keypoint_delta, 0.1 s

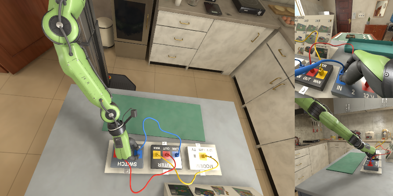R 32 607 84, 54 84 -6, -6 -3 -100, 3, tips 15 34 124, 16 58 125, 7 45 62, -10 43 56. Base. Camera 1538, 11 86 50, 99 -12 0

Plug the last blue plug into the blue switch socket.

R500501500500500496501500505t503520493i503482492m500500500r500500500 B500500500
